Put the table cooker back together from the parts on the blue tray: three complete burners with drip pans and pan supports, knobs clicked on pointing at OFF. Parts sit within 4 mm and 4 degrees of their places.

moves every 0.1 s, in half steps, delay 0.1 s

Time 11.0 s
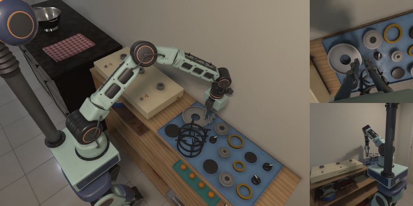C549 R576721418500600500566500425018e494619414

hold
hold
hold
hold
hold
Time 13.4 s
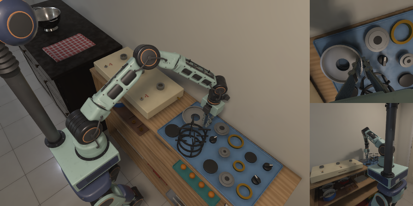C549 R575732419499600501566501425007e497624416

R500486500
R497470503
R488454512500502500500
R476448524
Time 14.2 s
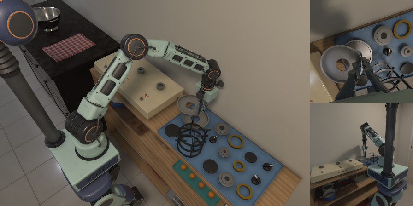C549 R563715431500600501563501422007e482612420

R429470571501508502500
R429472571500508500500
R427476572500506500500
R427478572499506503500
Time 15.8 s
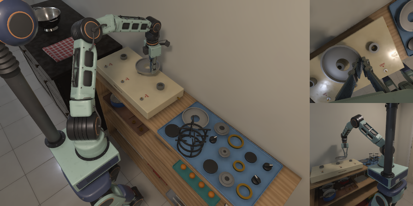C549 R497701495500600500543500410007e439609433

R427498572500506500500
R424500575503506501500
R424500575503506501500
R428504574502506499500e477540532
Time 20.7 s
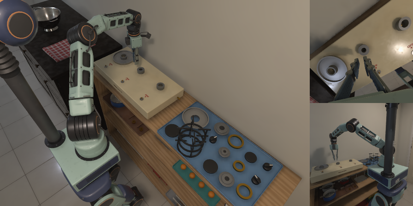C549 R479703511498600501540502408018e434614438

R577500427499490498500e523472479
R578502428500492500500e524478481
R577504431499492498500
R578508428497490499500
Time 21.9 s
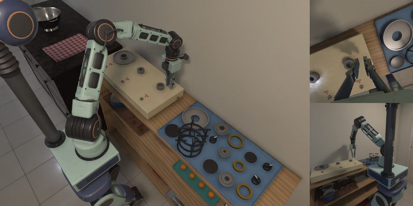C549 R530709465499600501559502419018e460607427

R573532433499490498500
R569538439500492500500e554522498
R562544446500494500500e549528502
R546542460499494498500
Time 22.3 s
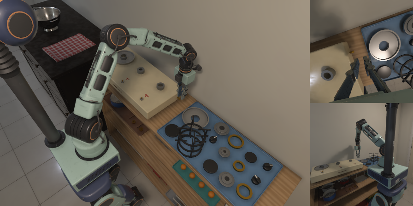C549 R546717451499600501563502423018e471611426

R528536474
R514522487500498500500
R506514493
R504508498
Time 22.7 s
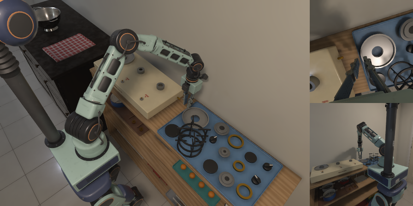C549 R551724446499600501566501424018e476615426

hold
hold
hold
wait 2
R496520500
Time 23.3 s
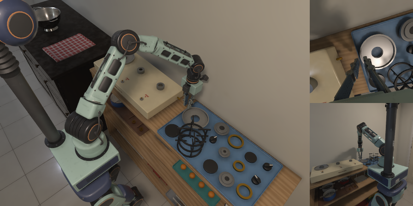C549 R552725446499600501566501424018e476615426

R494540501
R496544502
R500536500
R499524498
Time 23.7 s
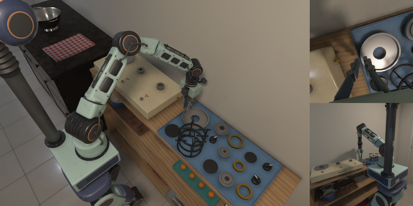C549 R551732446499600501566501424018e478618428

R499516498
R500508500
hold
hold
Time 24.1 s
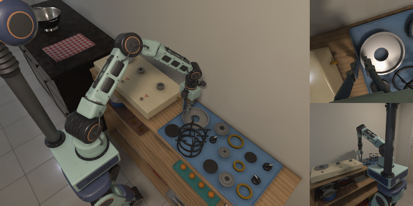C549 R551735446499600501565501424018e479619428

R500498500500500500482
hold
hold
hold
hold
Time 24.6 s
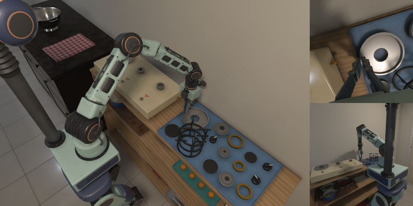C549 R551735446499600501565501424007e479619428

hold
hold
hold
R501486502
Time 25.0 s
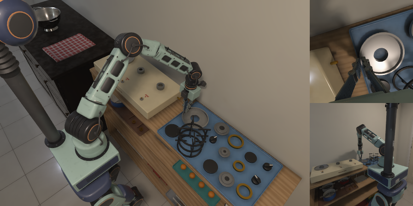C549 R551735446499600501565501424007e479619428

R497468503
R488450512
R476440524e462472499
R459434540e449470503
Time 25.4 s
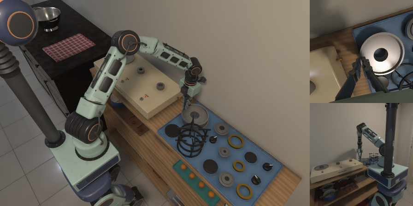C549 R549727448499600501565502424007e477616427

R447436552
R439444560
R437450565
R434458569
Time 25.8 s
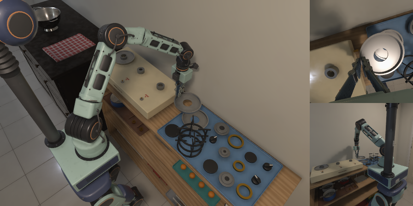C549 R537714459499600501565501424007e465609427

R430462570
R429468571e452494510
R430472570e456500513
R431478572e462504513
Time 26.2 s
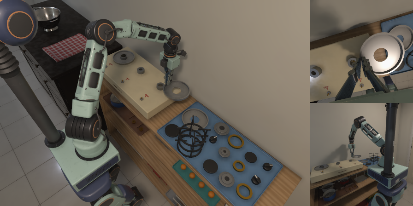C549 R519705477499600501566501424007e452606429

R429482573e464506514
R428486574e466510517
R428488574e469512518
R428490575e471518519
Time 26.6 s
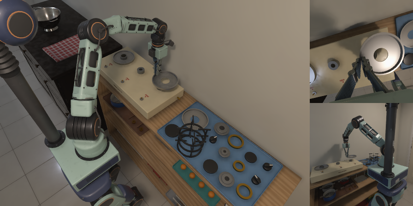C549 R503702493498600500566501424007e445609432

R428494575e473522523
R428498575e476526524
R427502576e476530526
R428506574e480536529
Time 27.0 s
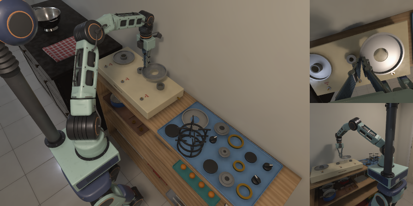C549 R487701509498600500566501424007e439615438

R429512573e483542530
R437522565e486544528
R446528557e490542526
R462528539e493532518
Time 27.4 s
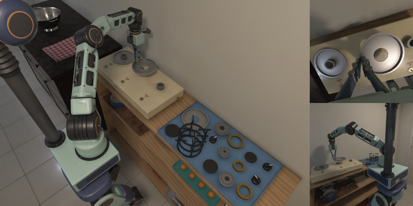C549 R473705523498600500566501425007e436625445

R477524523
R490516511
R497510503
hold
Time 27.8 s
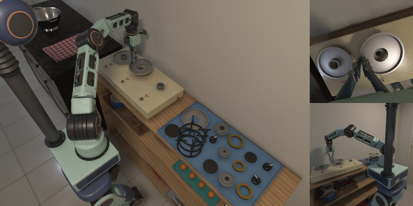C549 R470709527498600500566502424007e436628447

hold
R500498500
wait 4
R500508500
R498518501
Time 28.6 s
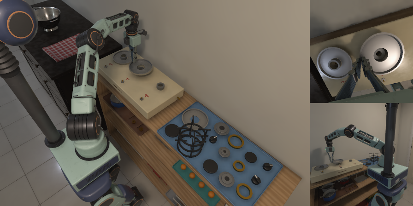C549 R470710527498600500566502425007e436628447

R498522501
R500520500
R499520498
R499520498
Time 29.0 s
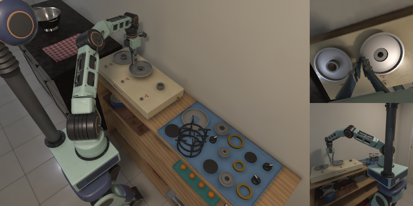C549 R470714527498600500566502425007e435629448

R500520500499500498500
R500518500
R500512500
hold
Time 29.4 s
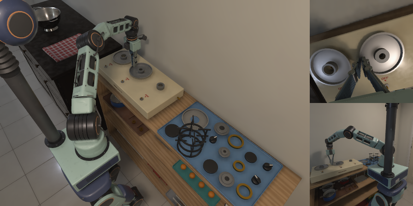C549 R470719527498600500566501425007e435631448

hold
R500502500500500500511
hold
hold
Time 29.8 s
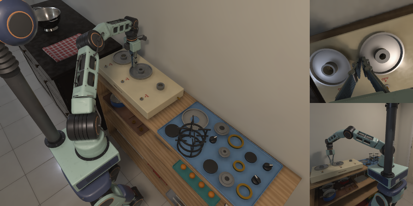C549 R470719527498600500566501425007e435631448

hold
R500488500
R502468499
R509454491500498500500
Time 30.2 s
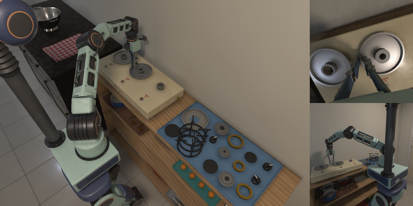C549 R470717527498600500566501425018e435630448

R524452481500496500500
R541458464500494500500
R559462445500492500500e512456473
R572468431500488500500e517452469
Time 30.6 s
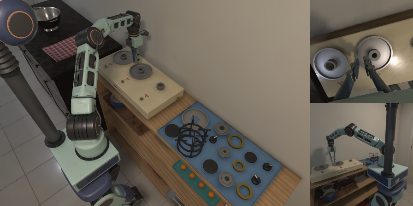C549 R476707521499600501568501427018e437621443

R577476427498488501500e523456468
R579482426498488501500e526462471
R580488425498486501500e529468472
R580490423500486500500e531472471
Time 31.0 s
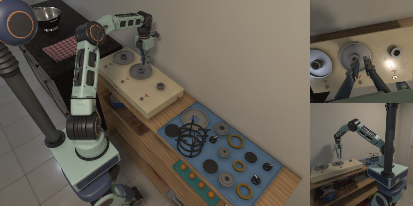C549 R493702505498600501575502434018e443612436

R579494426499486498500
R579496426499486498500
R579500426498486501500
R580504423498486501500
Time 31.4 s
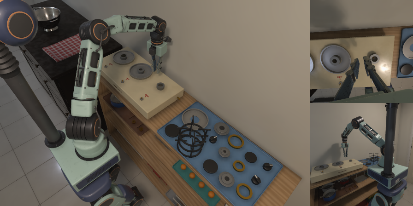C549 R511701488499600501582502442018e451607430

R580508425499486498500
R579510428499486498500e540498487
R579512428500486500500e543504489
R580518429500486500500
